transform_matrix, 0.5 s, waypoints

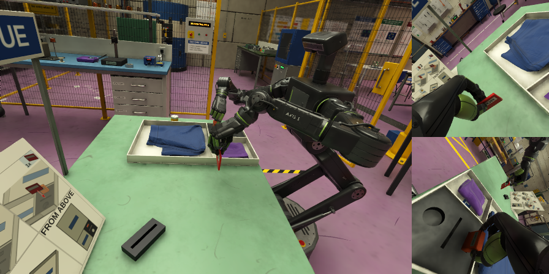R 469 -86 78, 25 -1 -97, 3 100 0, 29, tips 15 17 124, 15 76 125, 6 46 63, -10 43 56, -22 42 51. L 514 309 141, 0 0 -100, -100 7 0, 1, tips 16 -38 124, 24 -54 125, 8 -53 124, -10 -43 56, -22 -42 51. Base. Camera 648 943 524, -11 -88 -46, -99 8 9
right matrix: -0.967 0.026 0.253 0.469 0.024 1.000 -0.011 -0.086 -0.254 -0.005 -0.967 0.078; gripper: 0.029; thumb: 0.015 0.017 0.124; index: 0.015 0.076 0.125; middle: 0.006 0.046 0.063; ring: -0.010 0.043 0.056; little: -0.022 0.042 0.051
left matrix: -0.068 -0.998 0.001 0.514 -0.998 0.068 -0.002 0.309 0.002 -0.001 -1.000 0.141; gripper: 0.001; thumb: 0.016 -0.038 0.124; index: 0.024 -0.054 0.125; middle: 0.008 -0.053 0.124; ring: -0.010 -0.043 0.056; little: -0.022 -0.042 0.051
base: 0.000 0.000 0.000

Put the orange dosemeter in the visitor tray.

right matrix: -0.967 0.026 0.254 0.469 0.023 1.000 -0.011 -0.086 -0.254 -0.005 -0.967 0.076; gripper: 0.013; thumb: 0.017 0.043 0.118; index: 0.018 0.051 0.119; ring: -0.011 0.044 0.055; little: -0.021 0.042 0.051
left gripper: 0.000; thumb: 0.019 -0.059 0.116; index: 0.021 -0.043 0.120; middle: 0.005 -0.045 0.120; ring: -0.010 -0.042 0.056
